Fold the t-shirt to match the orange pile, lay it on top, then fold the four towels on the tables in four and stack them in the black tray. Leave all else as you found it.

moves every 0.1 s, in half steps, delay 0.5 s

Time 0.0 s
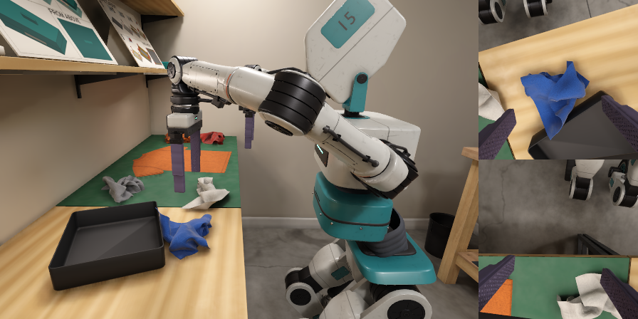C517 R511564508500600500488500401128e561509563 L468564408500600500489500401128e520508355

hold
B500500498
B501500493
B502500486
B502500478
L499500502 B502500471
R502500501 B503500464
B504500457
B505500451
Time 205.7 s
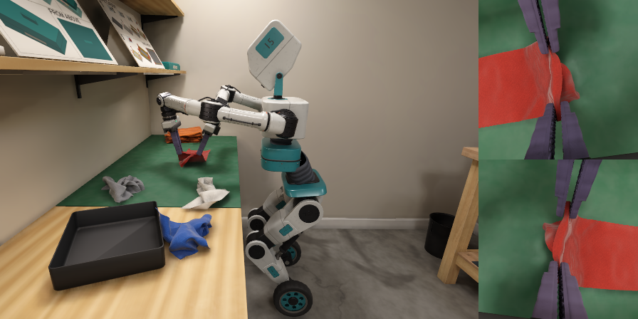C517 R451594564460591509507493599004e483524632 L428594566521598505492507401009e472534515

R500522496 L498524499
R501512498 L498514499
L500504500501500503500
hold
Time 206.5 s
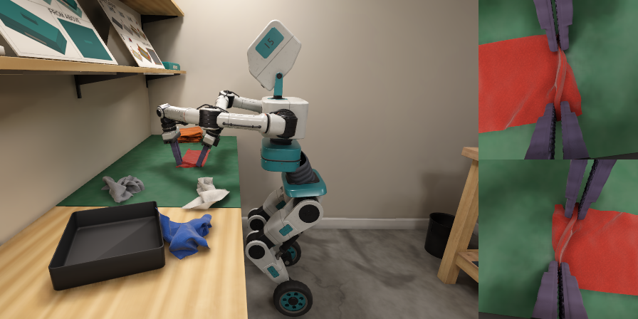C517 R451606559460591509507493600004e482531627 L428606564521598505493507400009e471540512

L500500500500500500509
hold
hold
L500500500500500500503
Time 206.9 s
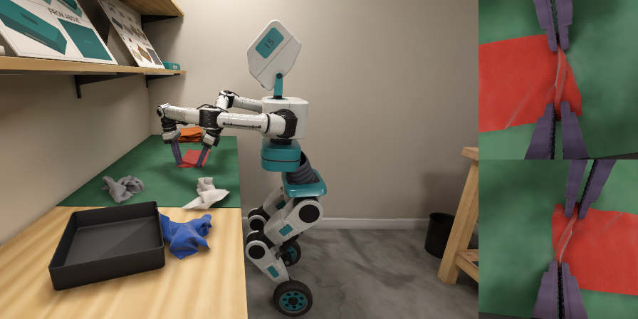C517 R451606559460591509507493600004e482531627 L428606564520598506493507400009e471540512

R500500500501500503500 L500500496498500503500
R500500500501500507500 L499498490496500507526
R500498500500500509500 L498496487496500507500
R500498500500500509500 L499496490496500507500
hold
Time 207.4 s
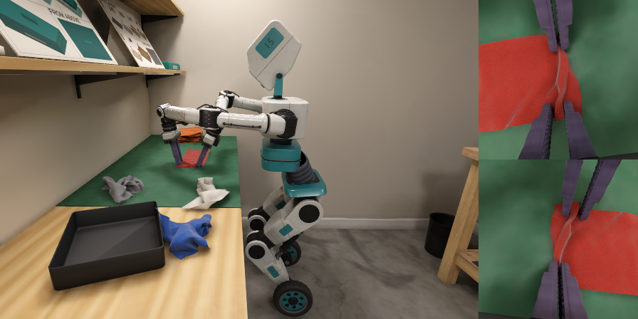C517 R451606559460591509507493600004e482531627 L428606564520598506493507400018e471540512

L501500498499500502500
hold
hold
hold
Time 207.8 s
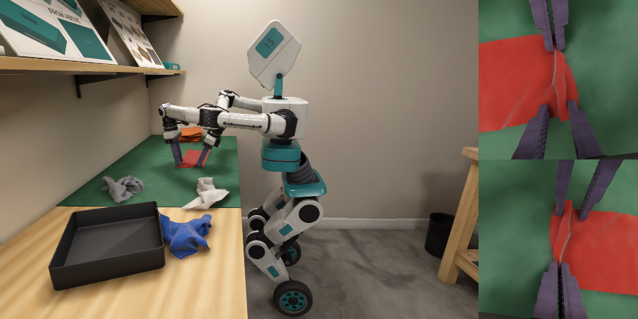C517 R451606559457590509507493600004e482530627 L428606563517598504493505400029e472539509

L500502500500500500496
L500506500500500500494
L501508498
L501506498
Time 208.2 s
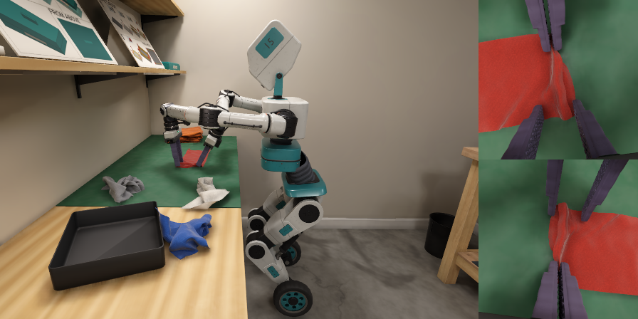C517 R451605559454588509507493600004e482530626 L428606562514599502493503400044e472538508

L501504498
hold
hold
hold
hold
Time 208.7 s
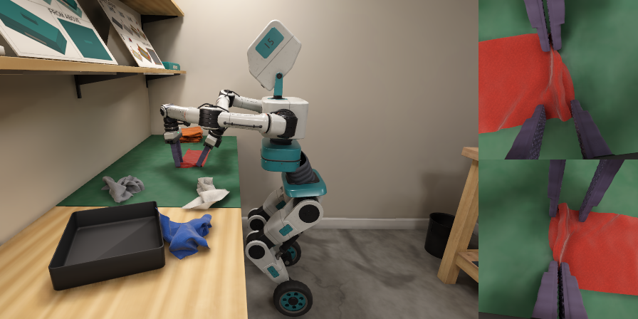C517 R451605559454589509507493600004e482530626 L428607562514599502493503400038e472539508

hold
L500502500
L502506501
L502510501
L502512501
hold
L502512501501500498497
L502510501501500498492
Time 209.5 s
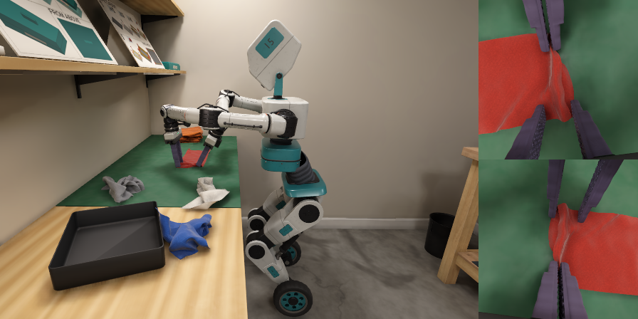C517 R451605559454589509507493600004e482530627 L428607562514599502493503400038e472539508

L503510504
L503510506501500498490
L502510508501500498492
L501510510501500498490
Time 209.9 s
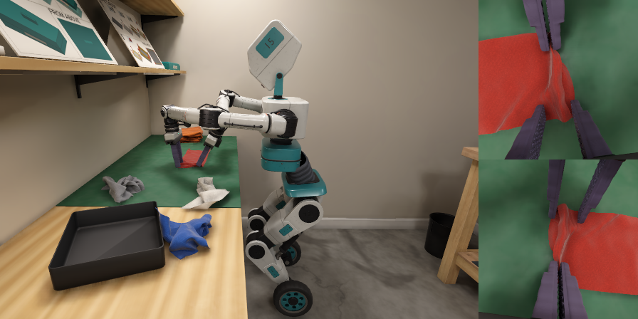C517 R451605559454588509507493600004e482530626 L428608562514599502493503400038e472539508

L501510510501500498496
L502510508501500498497
L503510511
L502510513500502500490
L502510513500502500490
